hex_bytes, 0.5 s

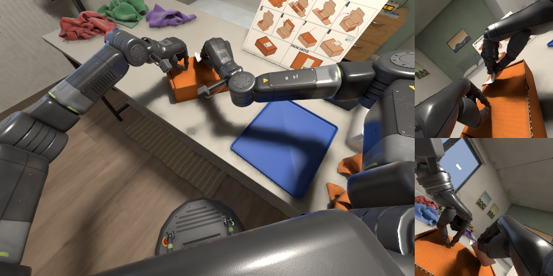R 2 325 496, -32 61 72, -25 -79 56, 0, tips 15 42 125, 22 52 126, 4 50 125, -13 47 121, -28 48 109. L -73 376 515, 26 91 31, -58 41 -71, 0, tips 13 -36 121, 19 -50 125, 6 -45 64, -10 -43 57, -22 -41 51. Base. Camera 1246, 3 88 47, 100 -4 0

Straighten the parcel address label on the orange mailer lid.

7F179380278E98A6DEFFF800800800800800800800800800800800800800800800800800800800800800FFF8137967E180986D7CE8008047E68037FC7F48047F47ED800800800
